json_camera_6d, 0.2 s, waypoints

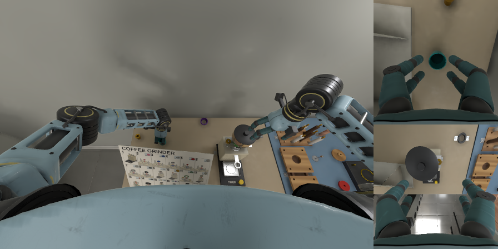R 300 32 511, 0 46 89, 100 0 0, 100, tips 19 -58 131, 19 58 131, -19 58 131, -19 -59 131. L -156 72 811, -21 46 86, 0 -88 47, 46, tips 19 32 131, 19 -31 131, -19 -31 131, -19 31 131. Base. Head 0 62. Camera 1591, 0 -47 -88
{"right": {"position": [0.300, 0.032, 0.511], "rotation": [-0.006, -0.886, 0.464, 1.000, -0.004, 0.004], "gripper": 0.100, "thumb": [0.019, -0.058, 0.131], "index": [0.019, 0.058, 0.131], "middle": [-0.019, 0.058, 0.131], "ring": [-0.019, -0.059, 0.131]}, "left": {"position": [-0.156, 0.072, 0.811], "rotation": [-0.978, -0.101, -0.183, 0.004, -0.883, 0.469], "gripper": 0.046, "thumb": [0.019, 0.032, 0.131], "index": [0.019, -0.031, 0.131], "middle": [-0.019, -0.031, 0.131], "ring": [-0.019, 0.031, 0.131]}, "base": [0.000, 0.000, 0.000], "head": [-0.001, 1.080]}

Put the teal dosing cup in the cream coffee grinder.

{"right": {"position": [0.300, 0.032, 0.510], "rotation": [-0.005, -0.886, 0.464, 1.000, -0.004, 0.004], "gripper": 0.100, "thumb": [0.019, -0.058, 0.131], "index": [0.019, 0.057, 0.131], "middle": [-0.019, 0.059, 0.131], "ring": [-0.019, -0.059, 0.131]}, "left": {"position": [-0.156, 0.073, 0.813], "rotation": [-0.978, -0.101, -0.182, 0.004, -0.883, 0.469], "gripper": 0.047, "thumb": [0.019, 0.032, 0.131], "index": [0.019, -0.031, 0.131], "middle": [-0.019, -0.032, 0.131], "ring": [-0.019, 0.032, 0.131]}, "base": [0.000, 0.000, 0.000], "head": [-0.003, 1.080]}
